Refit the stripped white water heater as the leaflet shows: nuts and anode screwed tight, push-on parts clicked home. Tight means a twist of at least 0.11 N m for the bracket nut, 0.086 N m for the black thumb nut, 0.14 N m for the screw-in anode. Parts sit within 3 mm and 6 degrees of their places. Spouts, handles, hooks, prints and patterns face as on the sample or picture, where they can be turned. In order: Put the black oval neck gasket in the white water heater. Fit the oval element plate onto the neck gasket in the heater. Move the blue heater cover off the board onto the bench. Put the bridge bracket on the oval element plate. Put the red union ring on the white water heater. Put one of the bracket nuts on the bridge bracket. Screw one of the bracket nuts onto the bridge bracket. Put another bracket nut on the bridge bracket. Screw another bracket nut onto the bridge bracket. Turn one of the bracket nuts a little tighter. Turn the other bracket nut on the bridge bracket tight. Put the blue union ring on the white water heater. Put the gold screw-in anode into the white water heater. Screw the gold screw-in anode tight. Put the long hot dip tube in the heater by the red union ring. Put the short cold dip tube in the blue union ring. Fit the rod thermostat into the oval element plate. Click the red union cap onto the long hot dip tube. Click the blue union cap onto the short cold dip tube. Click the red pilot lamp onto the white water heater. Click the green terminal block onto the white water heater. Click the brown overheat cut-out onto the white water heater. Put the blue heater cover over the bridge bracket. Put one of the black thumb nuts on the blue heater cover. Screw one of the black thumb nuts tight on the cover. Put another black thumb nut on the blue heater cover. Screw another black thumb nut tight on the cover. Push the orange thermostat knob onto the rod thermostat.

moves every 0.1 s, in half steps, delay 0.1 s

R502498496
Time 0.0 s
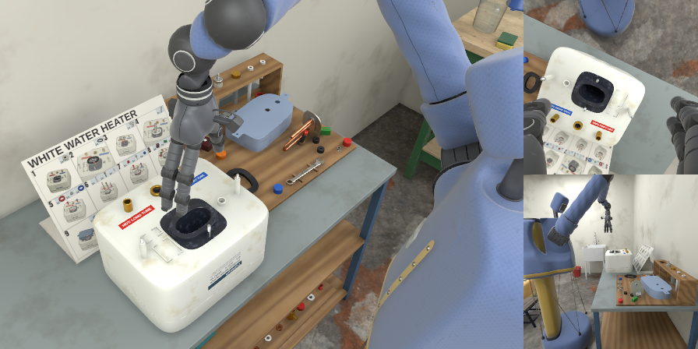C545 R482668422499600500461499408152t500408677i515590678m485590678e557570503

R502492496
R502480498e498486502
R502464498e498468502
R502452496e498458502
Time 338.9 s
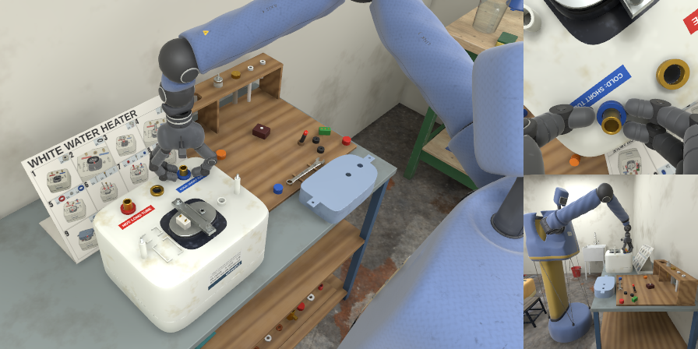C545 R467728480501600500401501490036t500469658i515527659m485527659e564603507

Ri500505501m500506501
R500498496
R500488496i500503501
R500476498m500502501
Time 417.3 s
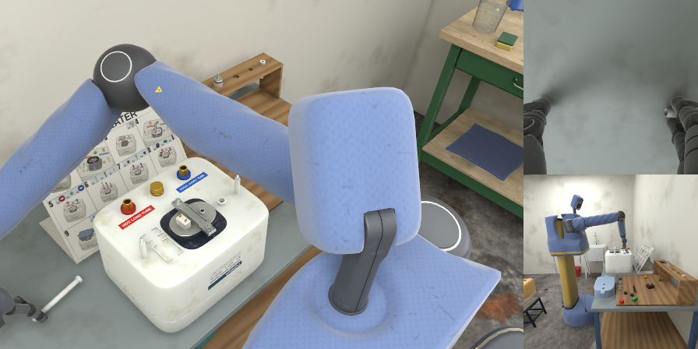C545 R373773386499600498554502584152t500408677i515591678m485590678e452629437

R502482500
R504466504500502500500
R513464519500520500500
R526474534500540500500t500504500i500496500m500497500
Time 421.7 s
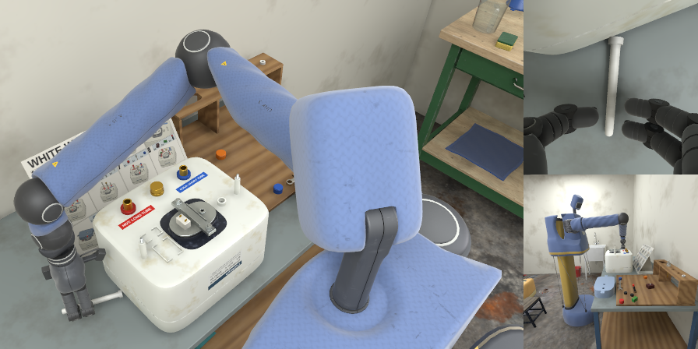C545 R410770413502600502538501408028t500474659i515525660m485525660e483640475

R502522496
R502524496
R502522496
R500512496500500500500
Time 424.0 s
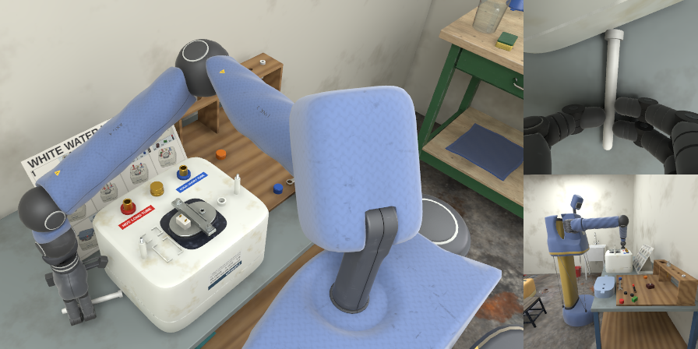C545 R411777413502600501537500407008t500483659i515513661m485513661e482646475

Rt500501499i500499499m500499499
Rt500503497i500499498m500498498
Rt500504497
Rt500504498i500498499m500497499
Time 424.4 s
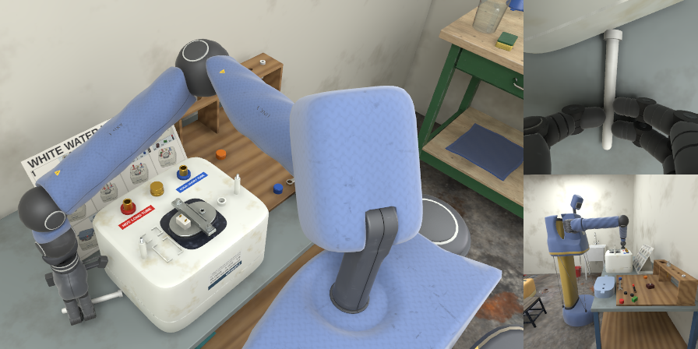C545 R411777413502600501537500407006t500483659i515511660m485512660e482646475

hold
hold
R485498491t500504499i500497499
R469498486t500504498m500496498
R459498481
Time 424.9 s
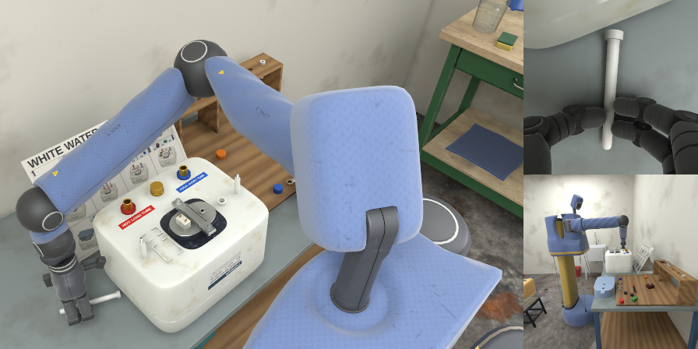C545 R408777411502600501537500407005t500484659i515512660m485511660e480646473

R455500479t500505497i500496498m500495498e466502470
R452500477
R452498477
R457498481
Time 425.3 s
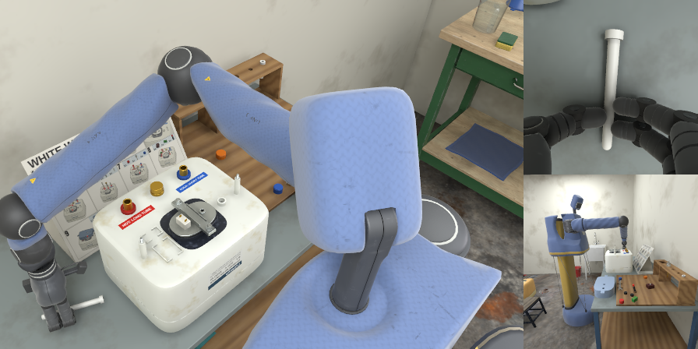C545 R397777407503600501537500407005t500484658i515511660m485511660e473646466

R467500484t500504499i500497499m500497499
R483498491t500501500i500499500m500499500
R494498494t500499500i500501500m500501500
Rt500498500i500502500m500502500
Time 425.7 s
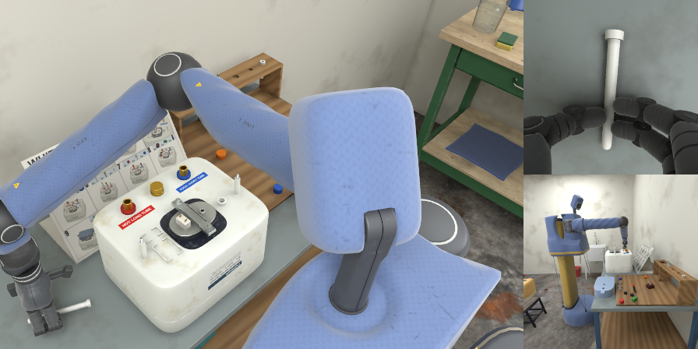C545 R393777406502600501537500407006t500483659i515512660m485511660e470647463

Rt500496500i500504500m500504500
R502500498t500495500i500505500m500505500
Rt500491500i500511500m500511500
Rt500495500i500509500
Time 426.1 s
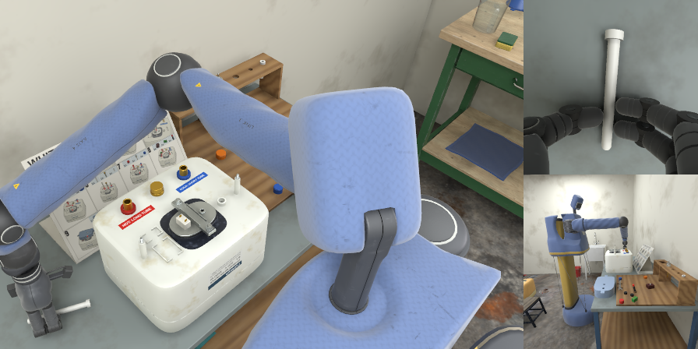C545 R393778405502600501537500407015t500479659i515516660m485516660e469647463

hold
hold
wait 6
R502498498
R514498503
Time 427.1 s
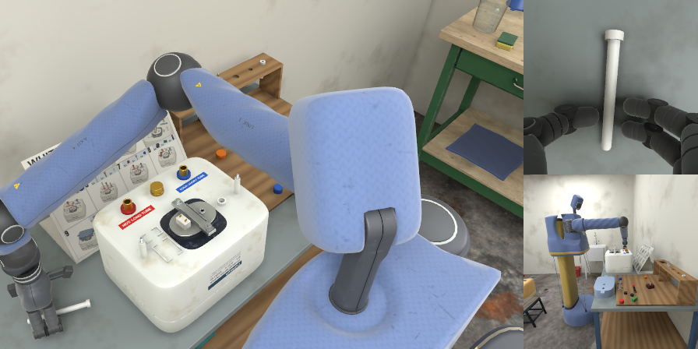C545 R393777405502600501537500407027t500475659i515524660m485524660e470647463

R529498510
R541498515
R547498517
R549500517e532494530
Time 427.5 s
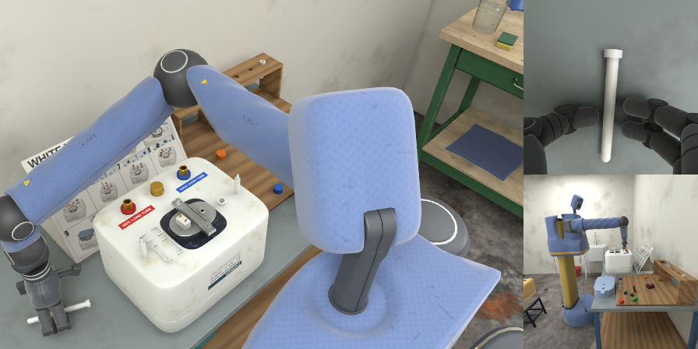C545 R398777408502600501537500407027t500475659i515524660m485524660e474647467

R547500517
R541498513
R535500512
R518498507
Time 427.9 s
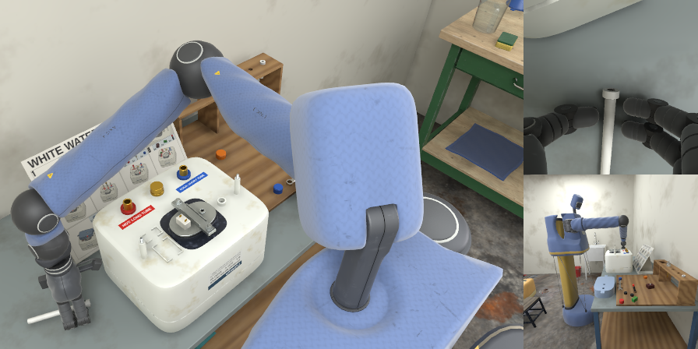C545 R408778412502600501537500407027t500475659i515524660m485524660e480645473

hold
R500498496
hold
Rt500505500i500496500m500495500
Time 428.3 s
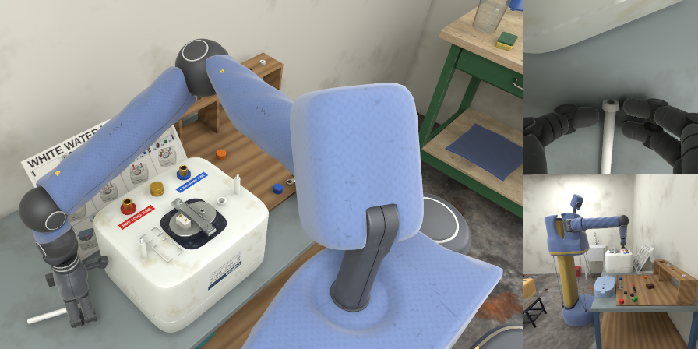C545 R411778413502600501537500407027t500475659i515524660m485524660e482645475

Rt500506500i500495500
Ri500495500m500495500
Rt500504500i500495500m500495500
Ri500495500m500495500
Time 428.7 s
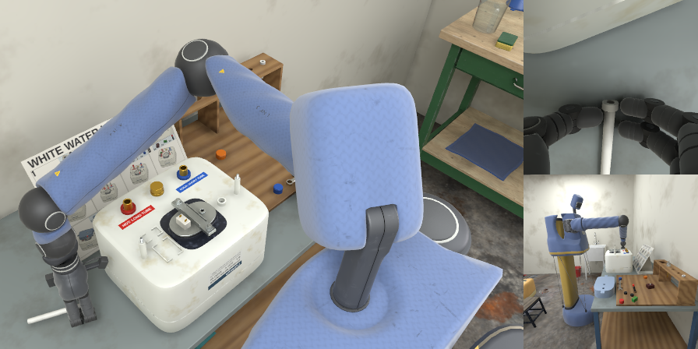C545 R411778413502600501537500407017t500480659i515520660m485520660e482645475

Rt500503500i500495500m500495500
Rt500498500i500500499m500495500
Rm500498500
Rt500504497i500496498m500498498
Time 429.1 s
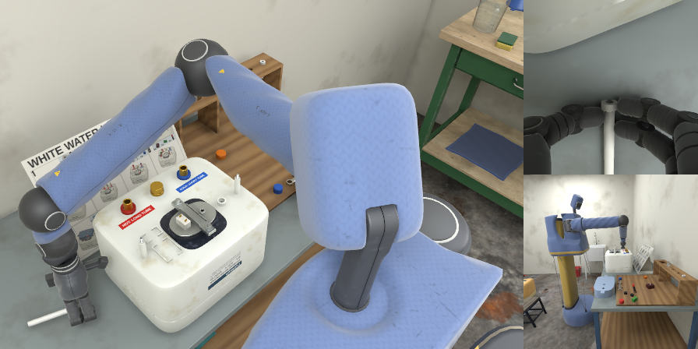C545 R411778413502600501537500407012t500480659i515516660m485514661e482645475

Rt500509495i500493497m500496497
Rt500512494i500490496m500492495
Rt500509495
Rt500509495m500492496
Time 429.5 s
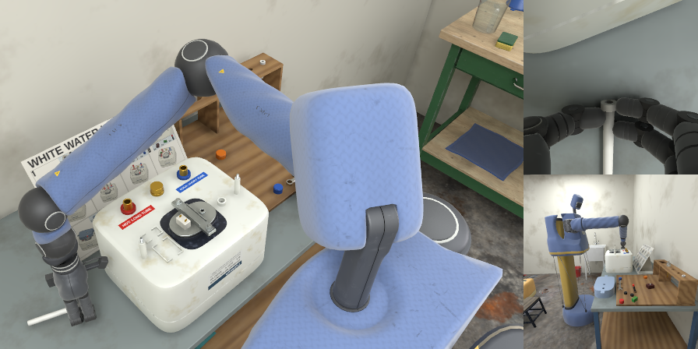C545 R411778413502600501537500407008t500483658i515514659m485513659e482645475

hold
hold
R500494498
R498490496
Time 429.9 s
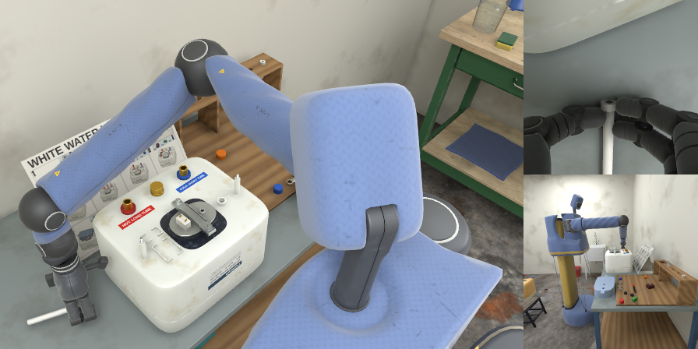C545 R411778413502600501537500407008t500483658i515514659m485512659e482645475

R498484496
R498480494
R498476494
R496472494
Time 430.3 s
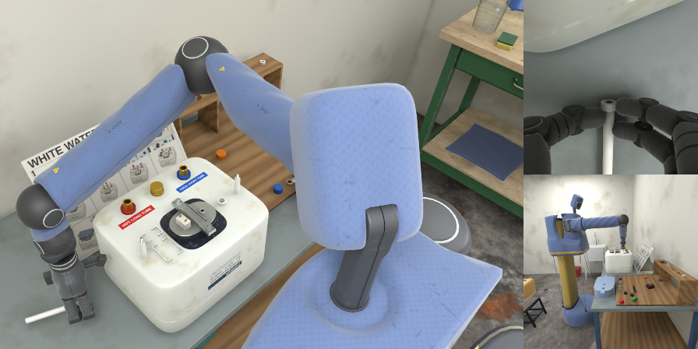C545 R410774412502600501537500407008t500483658i515514659m485512659e482643475

R496470494
R496470494
R498474494
R498478494
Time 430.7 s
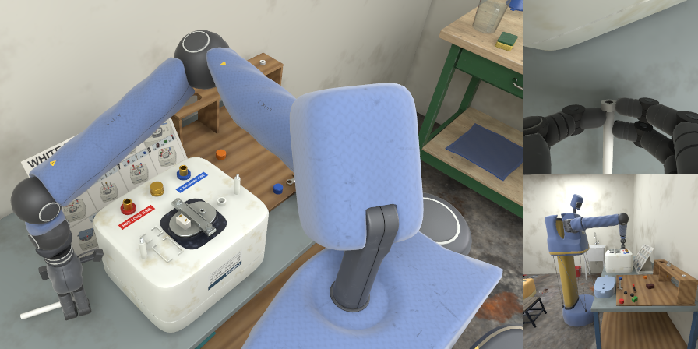C545 R409768411502600501537500407008t500483658i515514659m485512659e482640475

R498486494
R498492496
hold
R500496498
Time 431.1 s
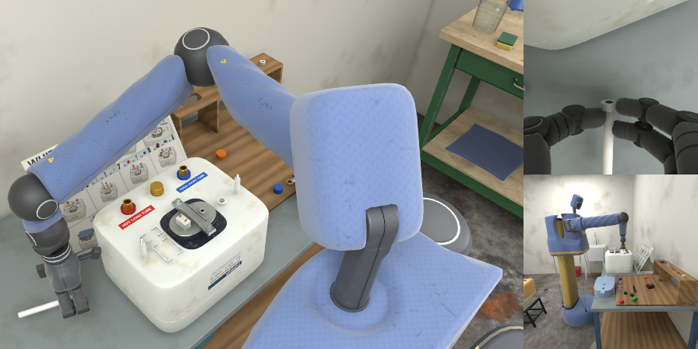C545 R409766411502600501537500407008t500483658i515514659m485512659e482639474

hold
Ri500491496m500493497
R500496498
R500486498500508502500
R500474498502516504500e506484502
R500458498502524504500e506458498
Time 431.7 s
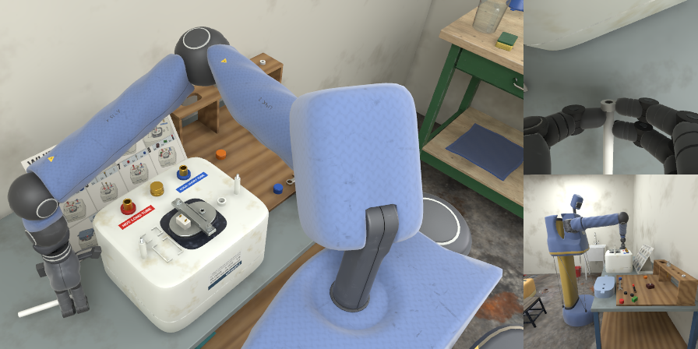C545 R409765411502600500535500406008t500483658i515514659m485512659e483638475

R498448496502530506500e506440494
R498440496503534508500e510448497
R500440496505536508500e514464503
R500442496503536508500e514472503
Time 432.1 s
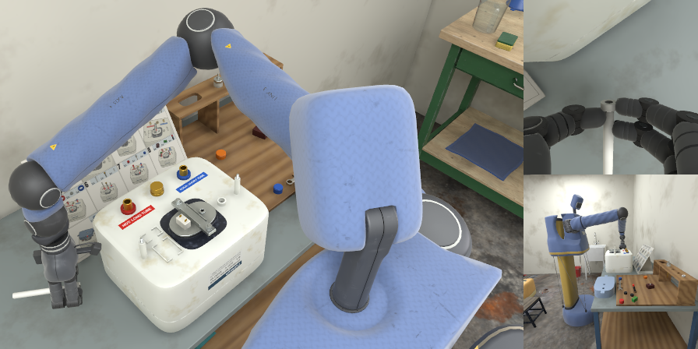C545 R408755411497600503514503401008t500483658i515514659m485512659e484627474

R498440498503536508500e510450493
R498440498505536508500e507432486
R498438498505538508500e507440486
R500440498502536506500
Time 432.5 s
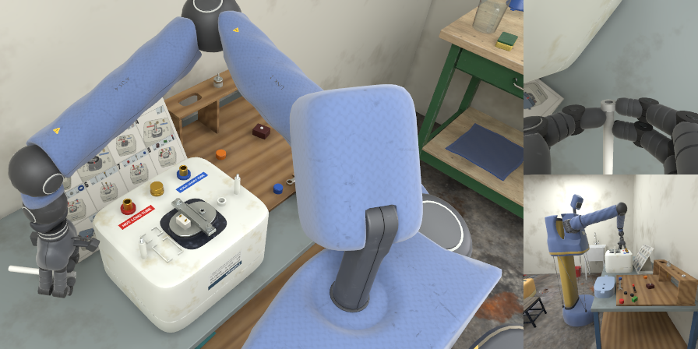C545 R408742411492599507487505401008t500483658i515514659m485512659e487616473

R500440502502536506500e513446489
R504444504505536508500e513432481
R504442504503536508500e515444485
R504446506494532500500
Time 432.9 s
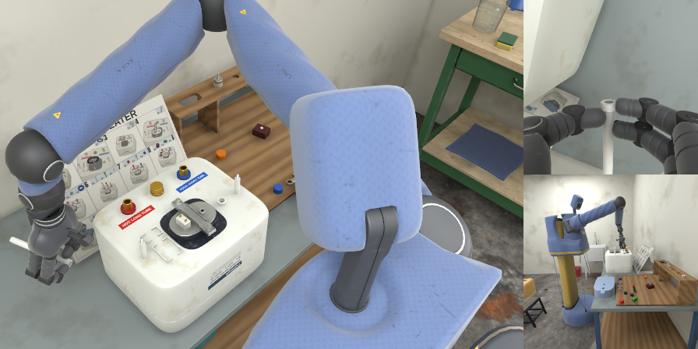C545 R408730412489599511460506409008t500483658i515514659m485512659e489603470

R505450510484530493500
R507456514477528491500
R507458514475526490500
R507456512475526490500
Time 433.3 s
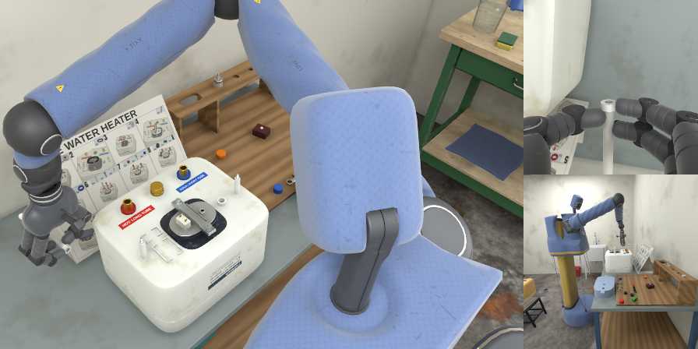C545 R410719414493600504440499420008t500483658i515514659m485512659e496600473

R509456511475526490500
R511456513475526490500e544514533
R511458517475526490500e546516533
R511458517475526490500e546522535
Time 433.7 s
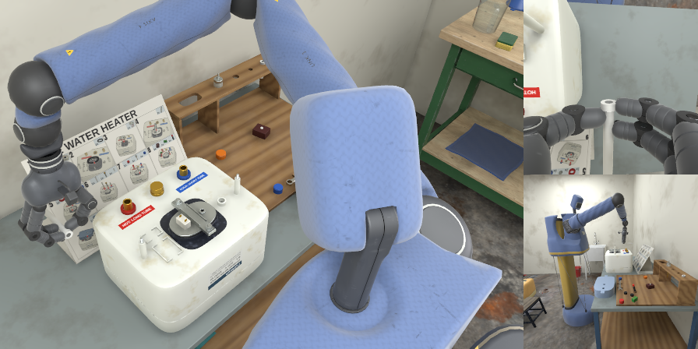C545 R412710417499599486425490435008t500483658i515514659m485512659e505602480

R513460517475526490500t500509496i500490495m500493497e546526535
R513460519475526490500e546526533
R513462519473526490500e548530533
R513464519473526490500
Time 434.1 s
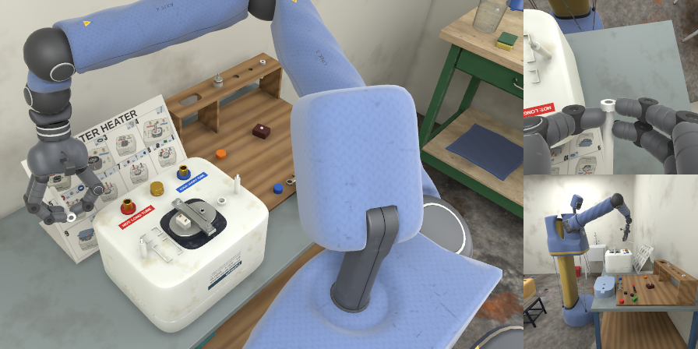C545 R415702421502594467413485453007t500483658i515513659m485512660e515606487

R515466519475526490500
R517468521475526490500
R517470521473526490500
R517474521469520492500
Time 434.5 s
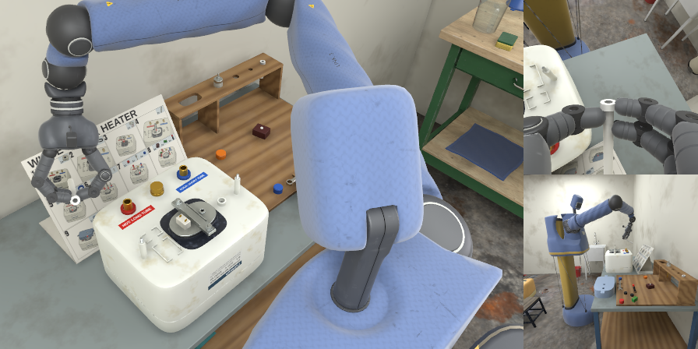C545 R419693427500585448404486477007t500483659i515513659m485512660e529616496

R517476521468514494500
R518480523464512494500
R518482523464510494500
R520484523464510494500
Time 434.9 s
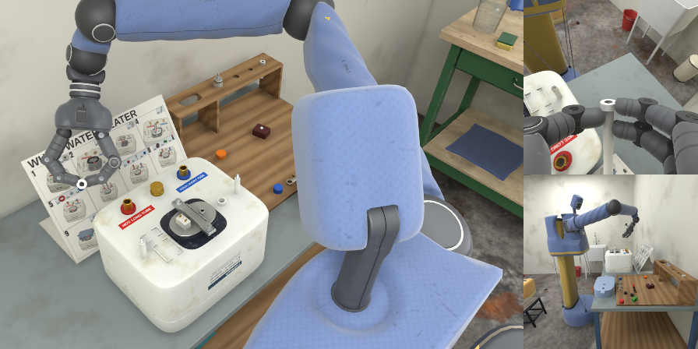C545 R422689431497572431401486490007t500483659i515513659m485512660e537625500

R520484523464510494500
R523488523464510494500
R521488523462510496500
R522490525462510494500
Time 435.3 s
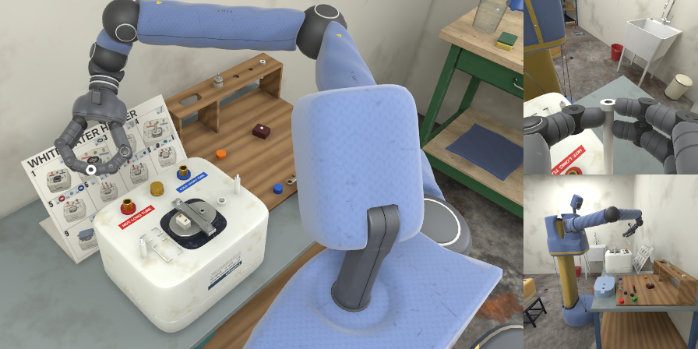C545 R426686436494552415401489501007t500483659i515513659m485512660e547639504

R524490525464512494500
R521490523464512494500
R521492523462510494500
R521492521464510496500
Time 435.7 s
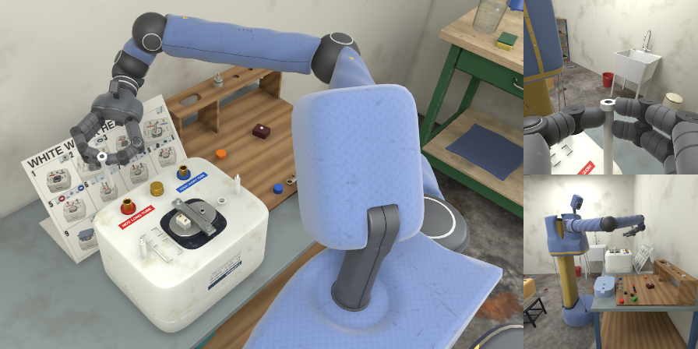C545 R431683442487528405401495512007t500483659i515513659m485512660e558657506

R519494519466510496500
R517500515470508496500
R513508509476506498500
R506518504486504499500
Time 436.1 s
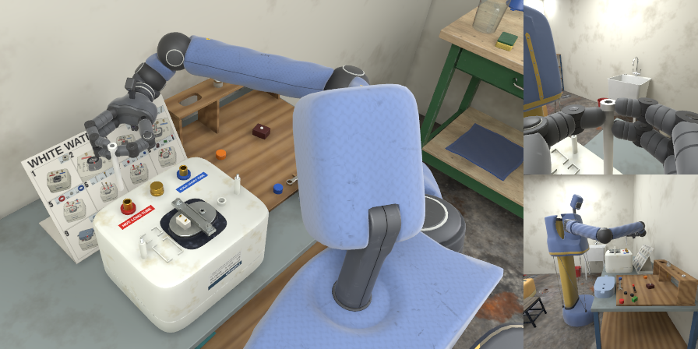C545 R435682448481503402402503519007t500483659i515513659m485512660e569681504

R502524500
R500516496
R500506496
hold
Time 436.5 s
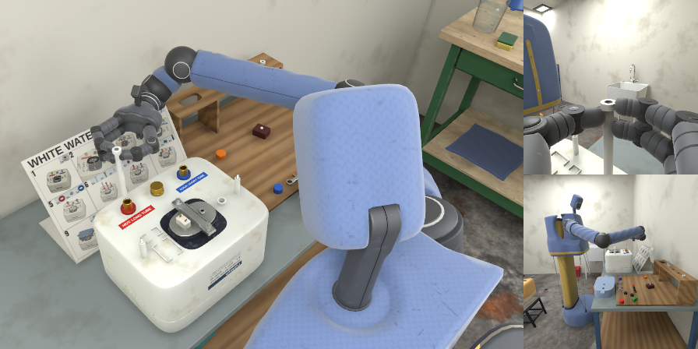C545 R436686448480499402402504520007t500483659i515513659m485512660e570685503

hold
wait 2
R500496494
Rt500510494i500491495m500494497
hold
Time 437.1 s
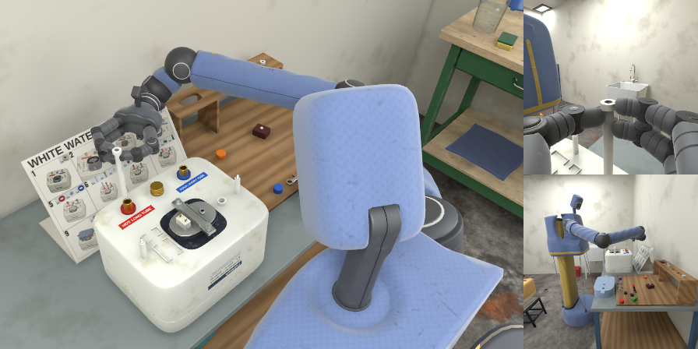C545 R436686448480499402402504520007t500483659i515513659m485512660e570685503

hold
R500500496
R502504496
R502506496502500500500
R502508496502500498500
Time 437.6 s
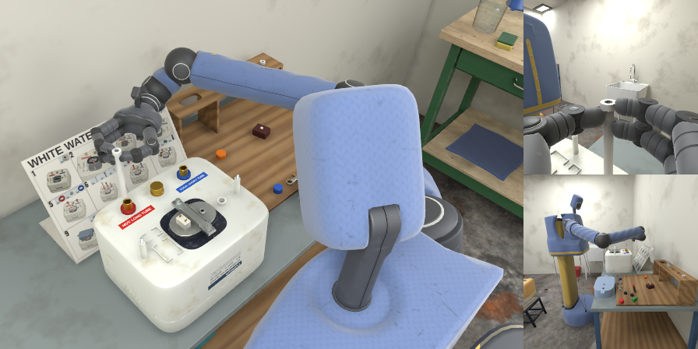C545 R436687448480499402402504520007t500483659i515513659m485512660e570685503

R502508496502500498500
R502508496
R500508496502500500500
R500508496
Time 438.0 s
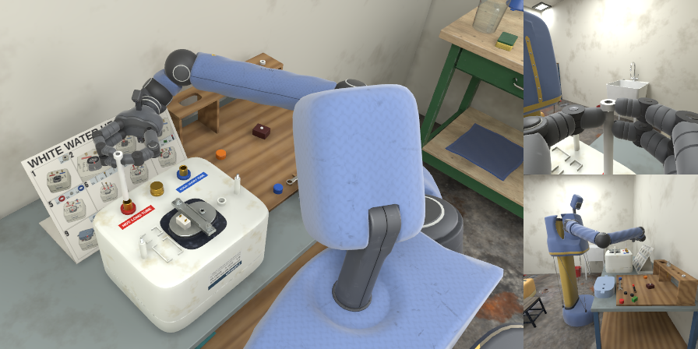C545 R437689448480500402402504520007t500483659i515513659m485512660e571684503

R500508496
R502508496
R502508496
R500510496
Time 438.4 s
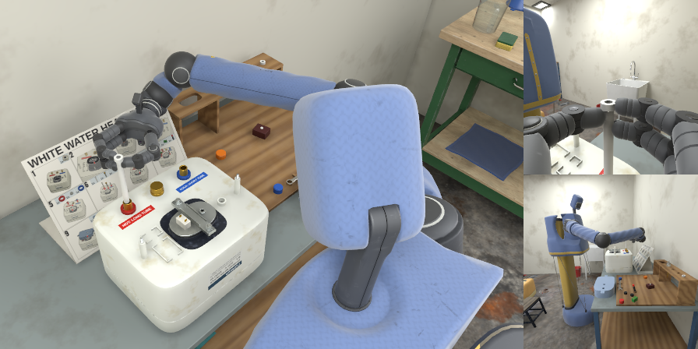C545 R436691448480500402402504520007t500483659i515513659m485512660e571684503

R500508496
hold
hold
hold
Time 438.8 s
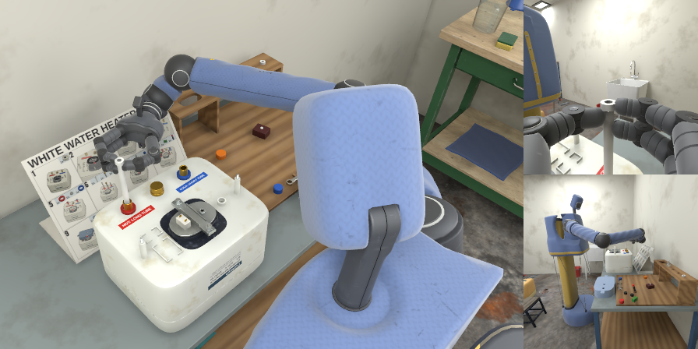C545 R437693448480500402402504520007t500483659i515513659m485512660e570684503

R500510496
R500526496
R500538496
R500542496
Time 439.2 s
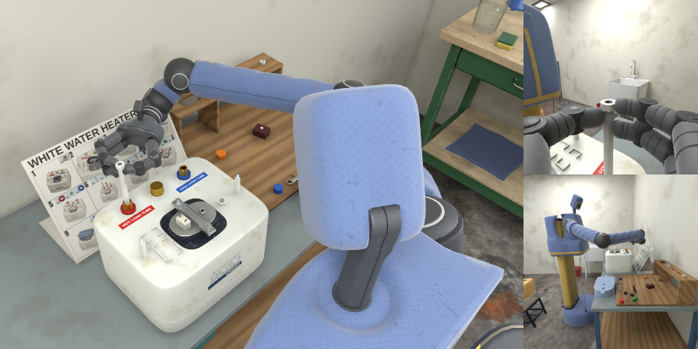C545 R437697448480500402402504520007t500483659i515513659m485512660e570685503

R500542496
R500540496e496496498
R500540496e494496498
R502538496e492496501
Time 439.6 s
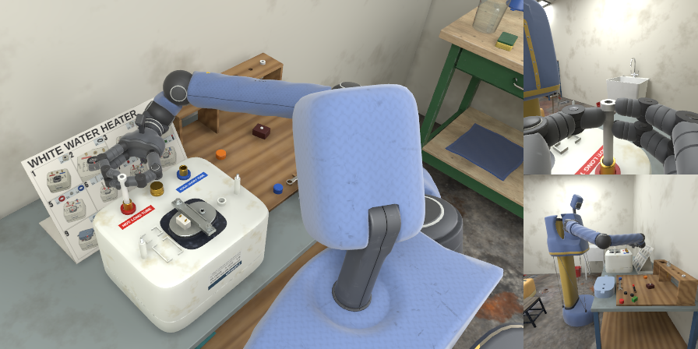C545 R437708448480500402402504520007t500483659i515513659m485512660e569686503

R500530496e492498499
R500522496e494498498
R500516496e494498498
R500512496e492496501
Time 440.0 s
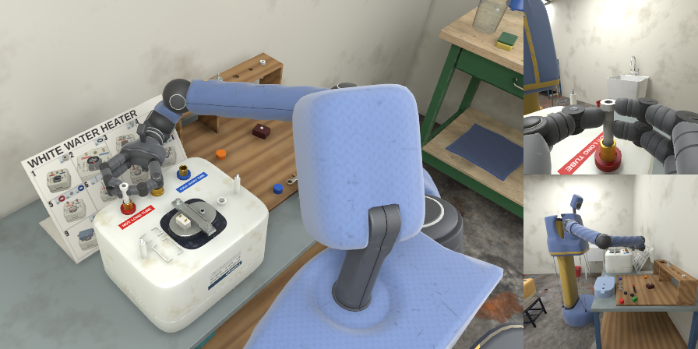C545 R437713448480500402402504520007t500483659i515513659m485512660e568687503

R500506496e496494498
hold
hold
hold
Rt500508496i500493497m500496499
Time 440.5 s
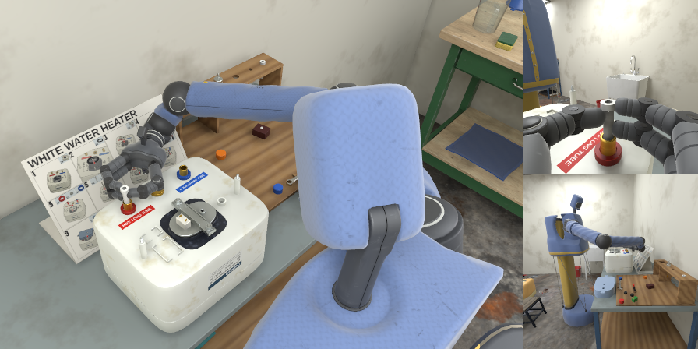C545 R437715448480501402402504520007t500483659i515513659m485512660e568686503

Rt500503499i500498499m500499500
Rt500499500i500501500m500501500
Rt500498500i500502500m500502500
Rt500497499i500503499m500503499
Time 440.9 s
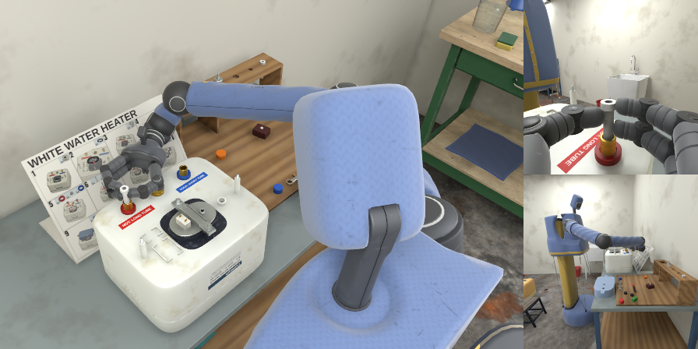C545 R437715448480501402402504520010t500481659i515515659m485513660e568686503

Rt500496500i500504500m500504500
Rt500490499i500510500m500511500
Rt500493500i500508501
Rt500496500i500506501
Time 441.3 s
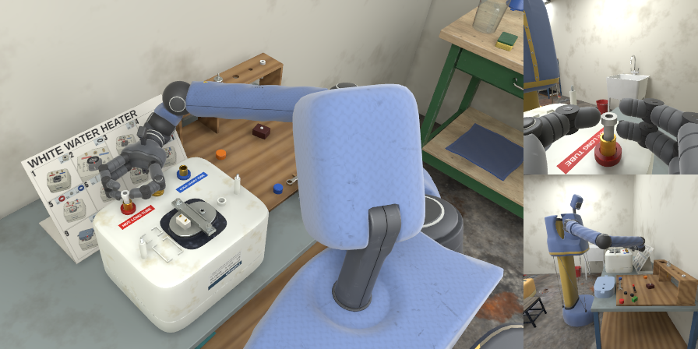C545 R437715448480501402402504520024t500474658i515521659m485520660e568686503

hold
hold
Rt500501500i500501500
hold
hold
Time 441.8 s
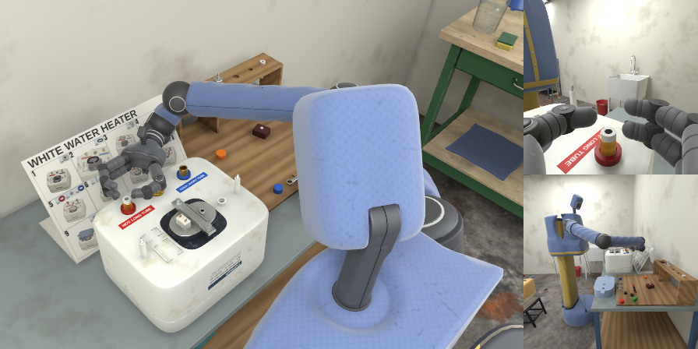C545 R437715448480501402402504520030t500473658i515525660m485525660e568686503

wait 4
R500496498
R502490504
R503484514
R505480522
R506478524
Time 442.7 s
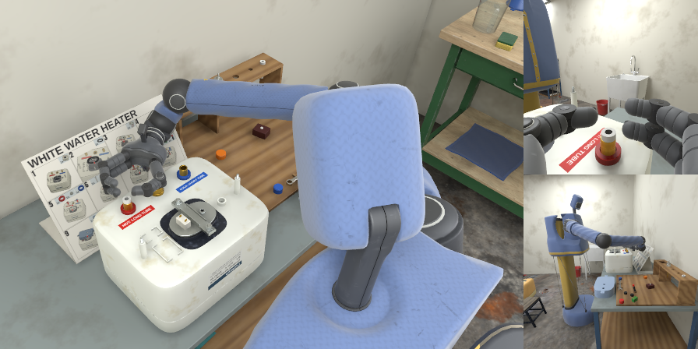C545 R437713450480501402402504520030t500473658i515526660m485525660e568685503

R505478520
R505482514
R502490506
R500494500
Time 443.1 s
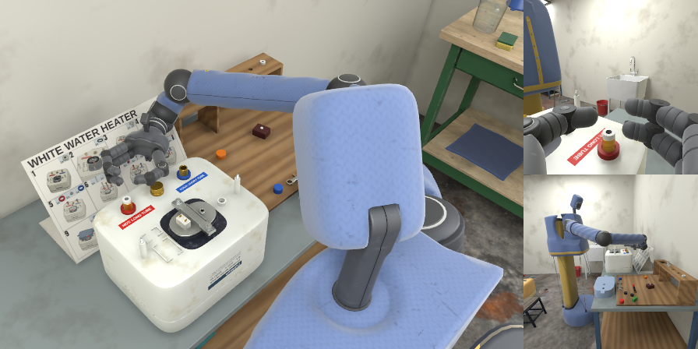C545 R438710455480501402402504520030t500473658i515526660m485525660e568681504

hold
hold
R502482502t500503500i500497500m500497500
R505466508t500503499i500498499m500498499
